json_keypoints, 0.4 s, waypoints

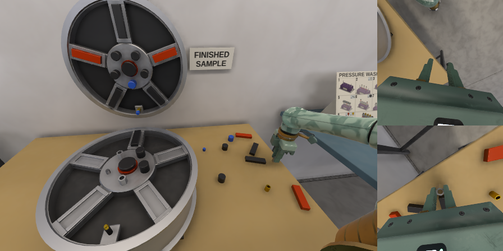R 369 -624 42, 0 0 -100, -74 67 0, 18. L 385 423 269, -1 0 -100, -28 96 0, 35. Base. Head -32 34. Camera 188 -47 526, 71 -44 -56, -52 -85 0
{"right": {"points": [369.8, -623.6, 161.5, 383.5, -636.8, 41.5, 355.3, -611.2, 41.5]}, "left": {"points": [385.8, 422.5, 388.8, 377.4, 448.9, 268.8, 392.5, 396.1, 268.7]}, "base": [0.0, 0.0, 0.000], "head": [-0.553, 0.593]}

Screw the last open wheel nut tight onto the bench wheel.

{"right": {"points": [386.1, -568.1, 216.1, 394.3, -573.0, 96.1, 376.4, -563.7, 96.2]}, "left": {"points": [385.7, 422.9, 388.6, 377.4, 449.2, 268.7, 392.5, 396.5, 268.6]}}
